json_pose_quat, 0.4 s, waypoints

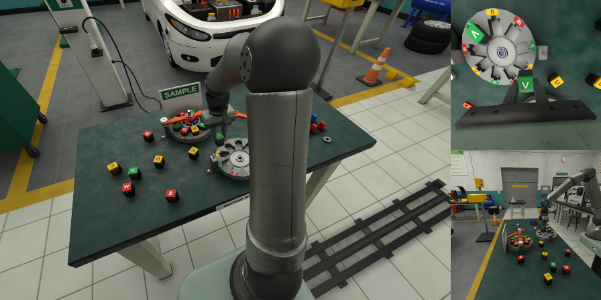R 510 -77 129, 0 1 -100, -3 100 1, 29. Camera 4 118 671, 60 -26 -76, -40 -91 0
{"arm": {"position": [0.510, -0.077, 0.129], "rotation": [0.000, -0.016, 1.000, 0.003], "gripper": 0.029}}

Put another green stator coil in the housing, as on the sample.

{"arm": {"position": [0.520, -0.167, 0.099], "rotation": [0.000, 0.164, 0.987, 0.001], "gripper": 0.000}}
